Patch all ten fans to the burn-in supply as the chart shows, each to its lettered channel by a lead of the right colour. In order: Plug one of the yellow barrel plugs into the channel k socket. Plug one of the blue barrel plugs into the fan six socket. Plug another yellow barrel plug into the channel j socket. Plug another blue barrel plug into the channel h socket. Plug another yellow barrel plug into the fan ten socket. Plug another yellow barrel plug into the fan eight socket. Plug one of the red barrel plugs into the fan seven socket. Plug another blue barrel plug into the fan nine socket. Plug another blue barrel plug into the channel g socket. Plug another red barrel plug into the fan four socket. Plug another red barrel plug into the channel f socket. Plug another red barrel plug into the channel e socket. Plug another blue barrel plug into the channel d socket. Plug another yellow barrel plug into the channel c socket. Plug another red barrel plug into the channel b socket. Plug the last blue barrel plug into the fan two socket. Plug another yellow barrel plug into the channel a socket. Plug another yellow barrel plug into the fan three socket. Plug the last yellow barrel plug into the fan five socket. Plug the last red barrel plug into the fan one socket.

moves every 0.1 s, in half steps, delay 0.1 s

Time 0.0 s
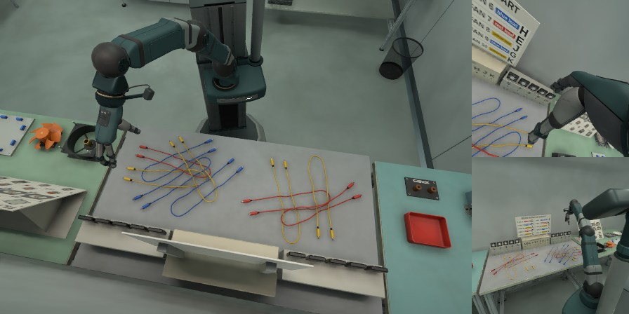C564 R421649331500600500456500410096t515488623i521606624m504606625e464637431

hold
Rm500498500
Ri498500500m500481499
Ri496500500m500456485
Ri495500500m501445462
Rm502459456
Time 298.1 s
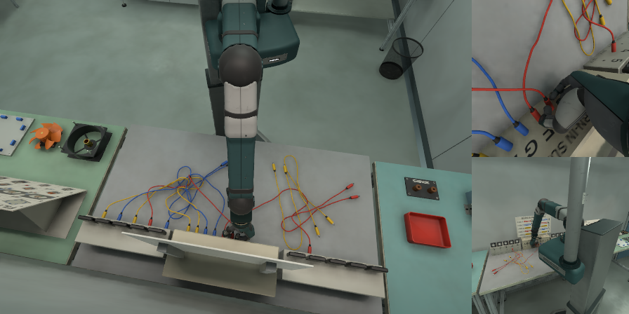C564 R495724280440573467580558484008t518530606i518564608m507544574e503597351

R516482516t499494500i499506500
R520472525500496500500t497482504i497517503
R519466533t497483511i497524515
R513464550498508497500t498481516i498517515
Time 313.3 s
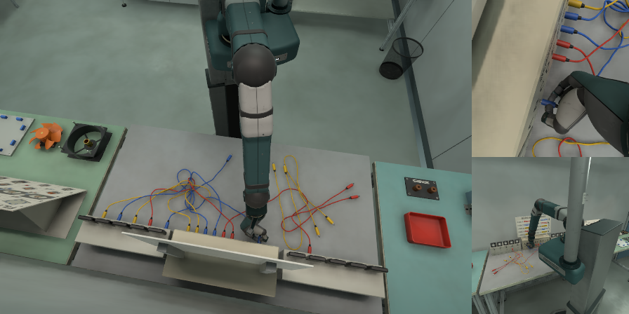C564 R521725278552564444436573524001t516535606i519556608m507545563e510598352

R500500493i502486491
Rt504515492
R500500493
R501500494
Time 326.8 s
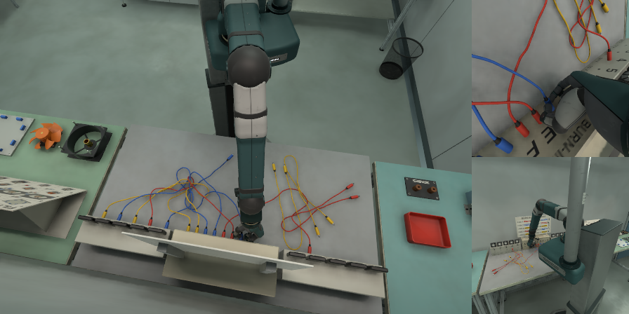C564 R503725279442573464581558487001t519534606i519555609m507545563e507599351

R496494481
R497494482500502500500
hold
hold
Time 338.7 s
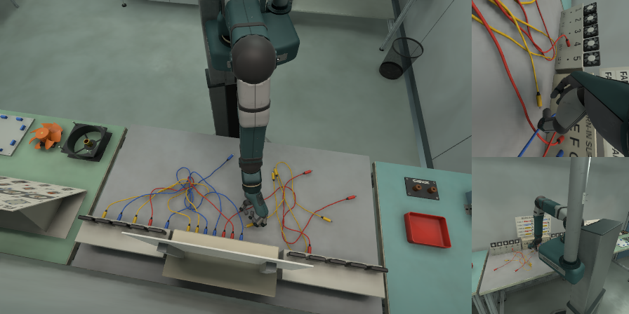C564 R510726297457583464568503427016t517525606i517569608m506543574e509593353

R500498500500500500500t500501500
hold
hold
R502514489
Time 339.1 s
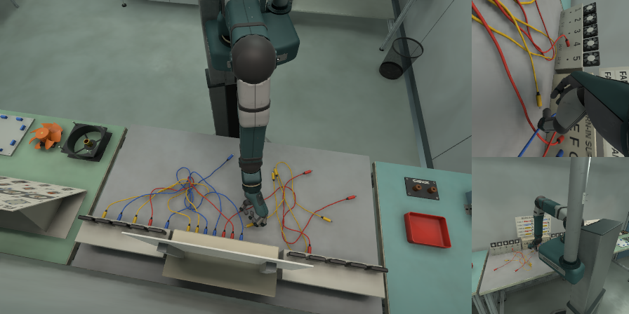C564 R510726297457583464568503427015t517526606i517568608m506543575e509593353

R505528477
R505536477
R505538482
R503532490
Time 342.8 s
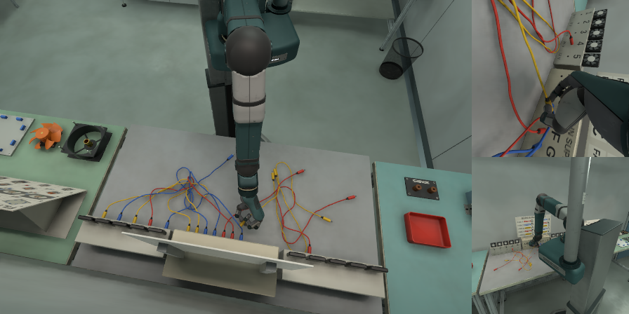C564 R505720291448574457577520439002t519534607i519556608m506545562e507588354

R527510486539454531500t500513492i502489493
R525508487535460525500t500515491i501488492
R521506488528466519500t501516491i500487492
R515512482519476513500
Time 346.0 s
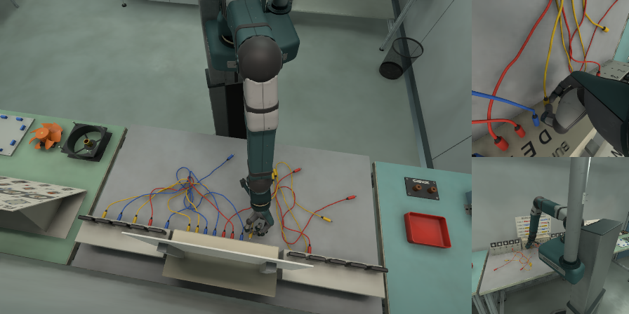C564 R513723283448559438581557487000t518535606i519556608m506545562e513593353

R501494536499504496500
R497494544497512490500
R488498545495526482500
R479502549492538471500t502507497i502492495
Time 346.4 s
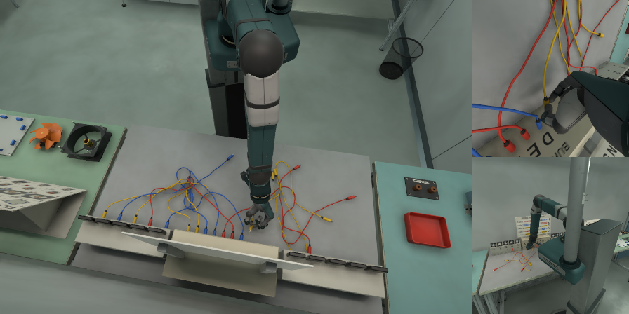C564 R512722291447561440583552480000t518535606i519556608m506545562e512589354

R470508558489550464500t502509496i502491494
R466512563488554459500t501511495i502490493
R465516561488552459500t501512493i502488492
R468518555490548461500t502514492
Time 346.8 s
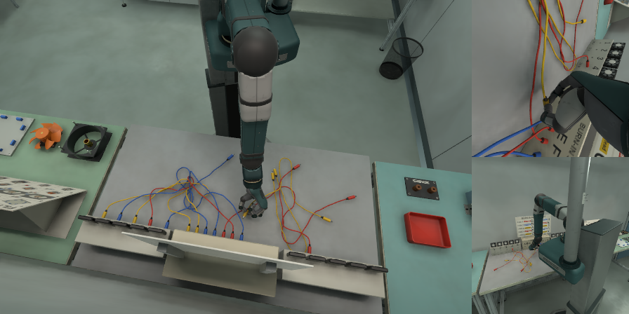C564 R506725305447572455580526446000t518535607i519555608m506545562e508590353

R473518546491538467500i503487491
R480520534493530476500t502515492i503485491
R486526522494518485500t501514493i502487492
R491530511497510492500t501510496i502491495
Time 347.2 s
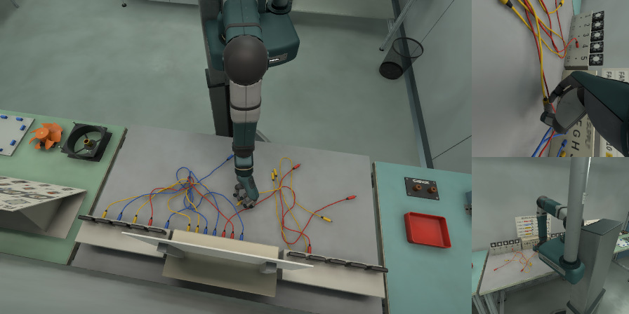C564 R502729314453581464566505425000t518535607i519555608m506545562e504595352

R496526505t501507496i502493495
R498518501
R500508500
Rt501508496
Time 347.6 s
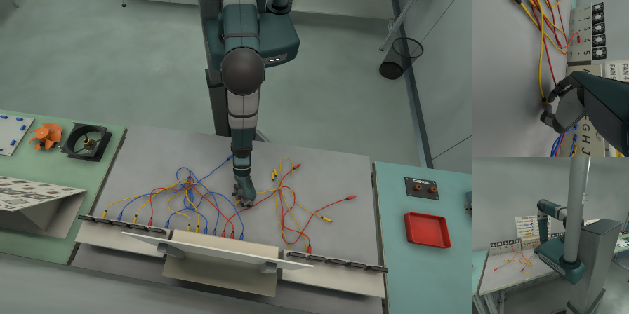C564 R501734315454581465564503424000t518534607i520555608m506545562e504599351

Ri500493496
Rt501510495i500492495
Rt501511494i501491494
Rt501508496i501494497
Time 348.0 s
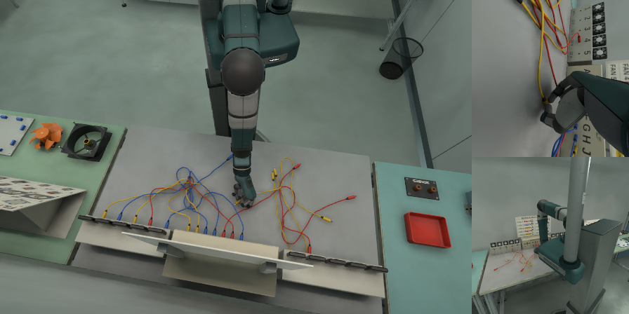C564 R501734315454581465564504424000t518534607i519555607m506545562e504600351

Rt501507497
Rt501505497i501496498
R500502500t501504498i501497498
R500508500m500500501
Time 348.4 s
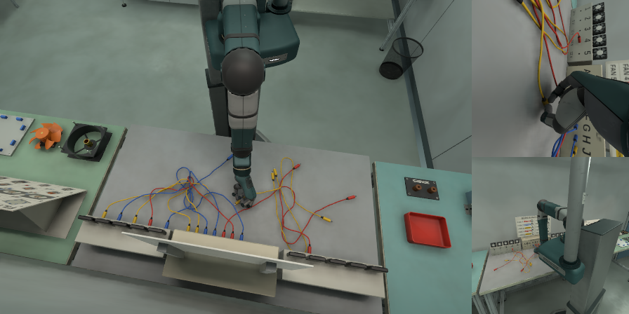C564 R501734315454581465564504424000t518534607i519555607m506545562e504600351

R500514500i500497499m500500502
Rm500500503
R500508500
hold
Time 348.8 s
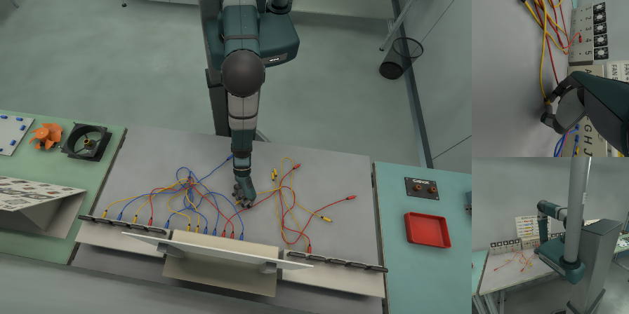C564 R501735315454581465564503424001t517534607i519556608m506545565e504601351

hold
Rt502506498i501494497
R500504500t502511495i502490494
R499490498t503516492i503486491
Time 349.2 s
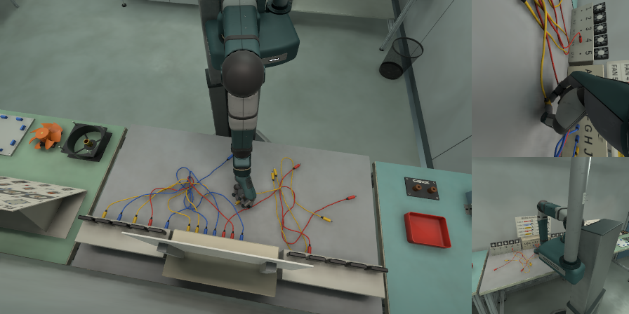C564 R501735315454581465565503424002t517534607i519556608m506545565e504601351

R501474494t503517491i503485490m500500499
R502456479497498502500t502515492i503487492m500500498
R503446459495496503500t502510494i502490494
R503448432493492507500t501508496i501492496m500500498
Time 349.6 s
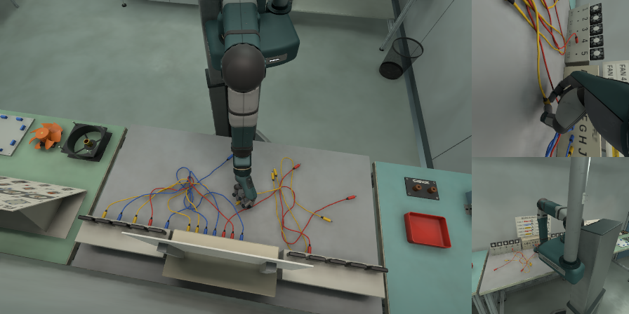C564 R501728312454580463565503424001t518534607i519556608m506545564e504593352

R507456412493490510500
R510468414499484516500t501509495i501492495
R516480430506478523500t501508496i501493496
R523494457518468529500t502510495i502492495
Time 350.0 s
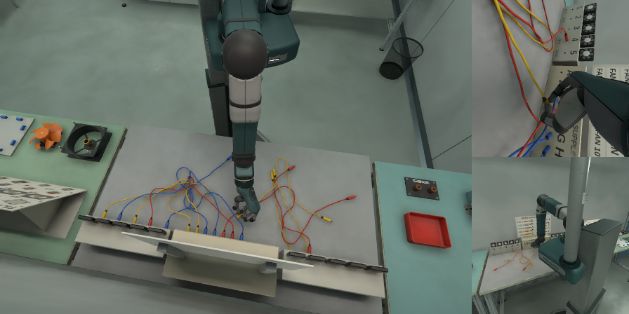C564 R503720294450575457572508431001t518534607i519555608m506545562e506589353

R530504476527460535500t501511494i502490494
R533508484531456534500t500513493i502489494
R531506488530458532500t500514492i501488492
R526506492526462526500t501512493i501490494
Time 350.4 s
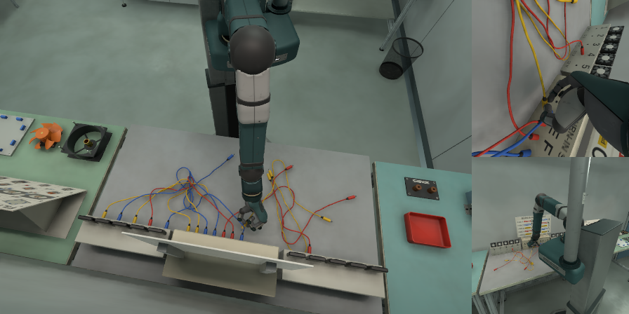C564 R508720289445571455582535455000t519538605i521551606m506545562e509588354

R520506491521470519500t501512493i500490494
R513504494511484509500t502512494
Rt502513493i502489493
Ri502488493
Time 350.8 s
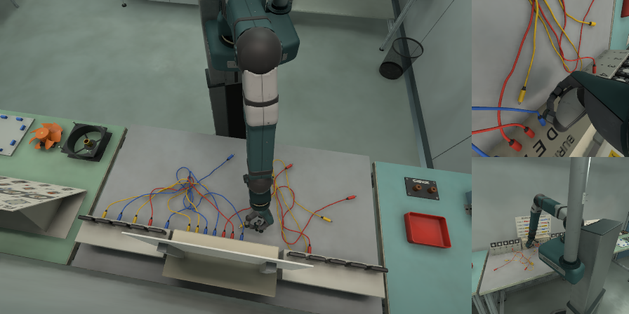C564 R512721287445569453583552480000t518540605i520550606m506545562e512589354

R500500500500500500500
R503498505498504497500t502510495i502491495m500501499
R508496511494510492500t501506497i501495497m500501498
R513494522490518485500t501503497i501498498m500500499
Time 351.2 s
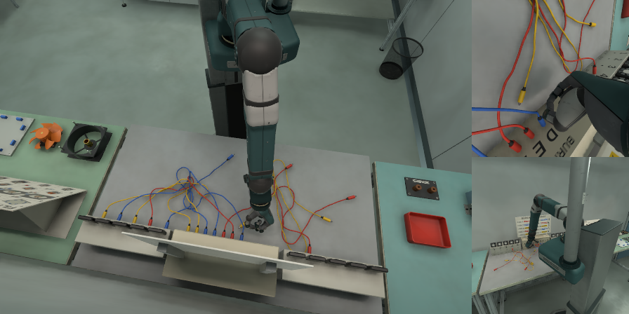C564 R512721288445570454583551478000t517540606i519550607m506545562e512589354

R518492529485526479500t500495499i499508500m500499505
R518498532482534471500t500488501i498515501m500498511
R510508532480540465500t500487502i498516501m500499507
R499520523482542464500t500489502m500500506
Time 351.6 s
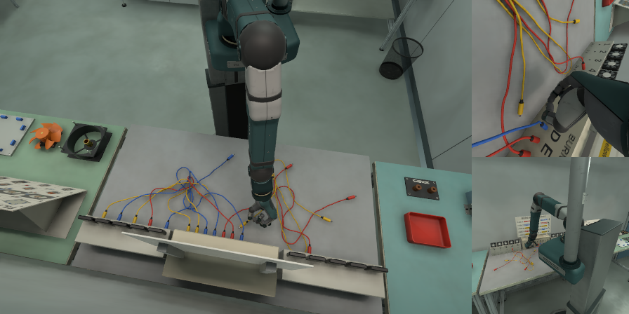C564 R516721294449574457583531455004t517533606i519560607m507543568e514587355

R485530510486540466500t500495500i499505500m500500505
R477534502489532474500
R473532497491524480500
R473530492494518487500
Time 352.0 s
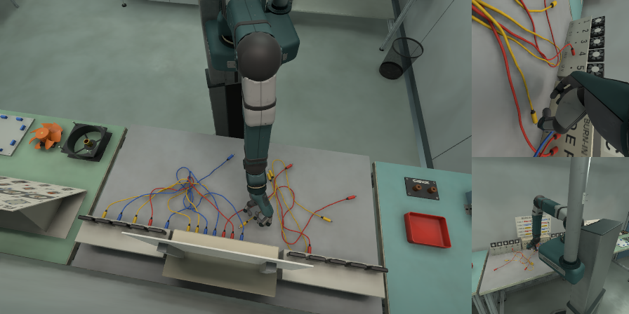C564 R513726296455581462573509433015t518526606i518568608m506543574e511593353

R469526488498512494500t500501500i500499500
R472524485499506498500
R479524488500504500500
R486520490
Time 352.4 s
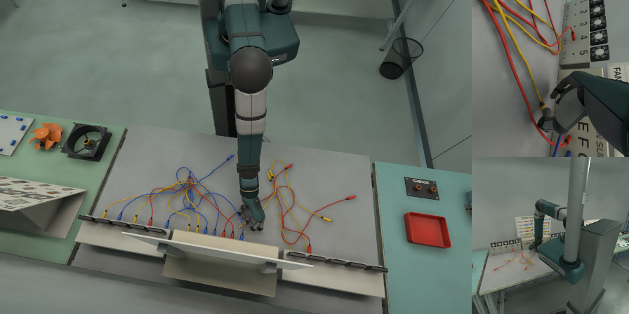C564 R507733294456583465566503425014t518526606i517567608m506543574e507601351

R491514494t500502500i500498500
R496510498500500500500t500504500i500495500
Rt500504500
Rt500504500i501495500
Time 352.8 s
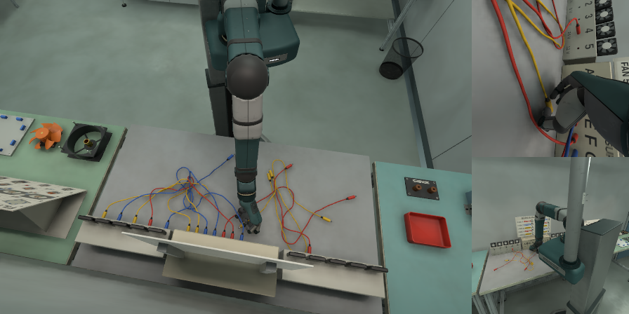C564 R505736292456582465565503424010t518529606i518564607m507543574e506603350

Ri501495500
Rt500502500
Rt500497500i500496501
Ri500496501
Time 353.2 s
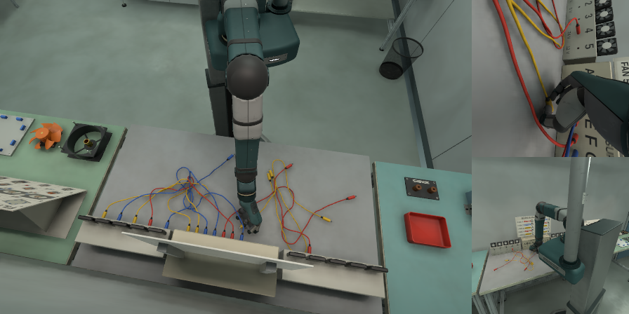C564 R505736292456582465565503424004t518532607i519559607m507543574e506603350

Ri500496501
Ri501495500
Ri501495500
Rt500501500i500499500
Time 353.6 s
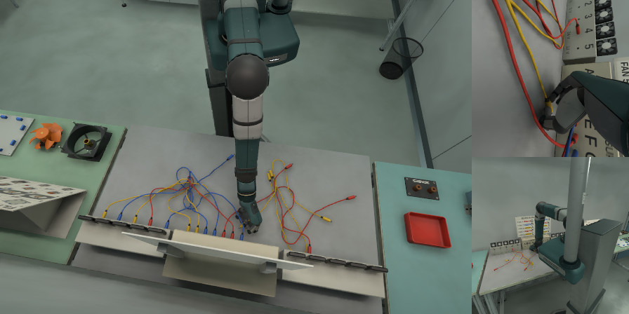C564 R505736292456582465565503424005t518529607i519554608m507543574e506603350

Rt500504499i500499499m500500499
Rt500506498i500497498m500500497
Rt501506498i501496498
Rm500500497
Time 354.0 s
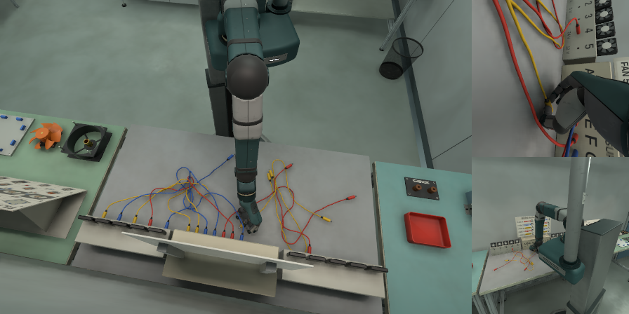C564 R505736293456583465565503424003t518531607i519554608m507544573e506603350

Ri501495497m500500497
Rt500503497m500500497
Rm500500497
Ri501493496m500500497
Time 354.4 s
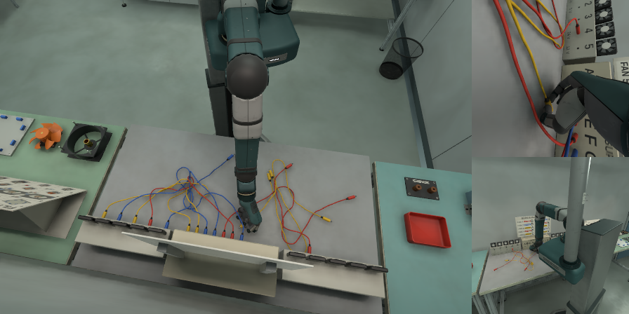C564 R505736293456583465565503424002t518533607i519555608m507544569e506603350

Rt500507495i502489494m500500497
Rt501512493i503486491m500500497
Rm500500497
R500504503t501514492i502484491m500501498
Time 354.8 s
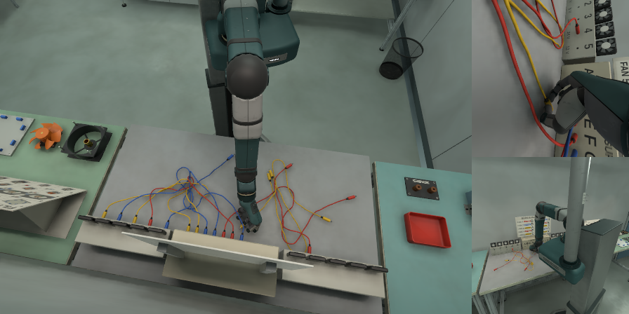C564 R505736293456583465565503424001t518533607i519555608m507544565e506603350

R507496503500498500500m500501498
R517488503501496502500
R523480501503490505500t501512493i503486491
R526472499507484510500t500507495i502490494m500501499
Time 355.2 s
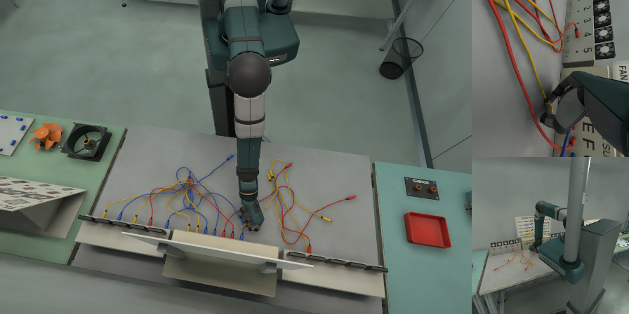C564 R508734293456582465567504426002t518533608i519554609m507545563e508602351

R527468496513478518500t501506495i502491494
R525468494517470525500
R520470491521464529500t500506495
R517472490524462530500
